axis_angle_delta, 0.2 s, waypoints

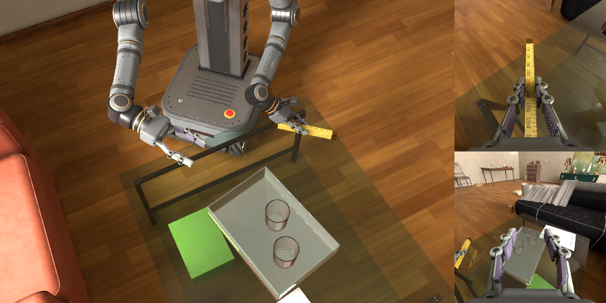R 675 214 403, 15 96 -24, 99 -15 0, 55. L 275 452 69, -6 79 -62, 100 7 -1, 15. Camera 1210 526 1387, -49 -20 -85, -33 94 -3

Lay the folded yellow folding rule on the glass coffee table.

right position: 0.0 0.0 0.0; rotation: 0.02 -0.94 0.33 0.1
left position: 4.9 5.1 0.1; rotation: 0.03 -0.02 -1.00 12.5; gripper: 0.0
